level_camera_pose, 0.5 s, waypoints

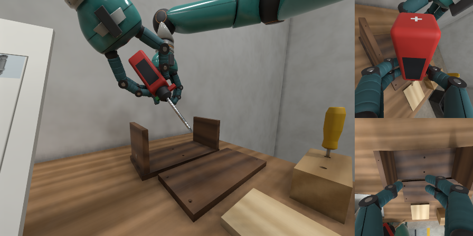R -41 -5 407, 0 100 0, 83 0 56, 44, tips 0 -31 146, 12 30 146, -12 30 147. L -50 -44 272, 46 65 61, 80 -60 3, 35, tips 0 26 145, 12 -27 147, -12 -27 146. Base. Camera 210, 0 14 99, 100 0 0
R490499352500600500583500556044t500500500i500500500m500500500 L488489318546565561580440503035t500500500i500500500m500500500 B500500500

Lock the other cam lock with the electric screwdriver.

R484499348500600500583500556044t500499500 L463490312544574552553433551021t500464482i500530488m500529489
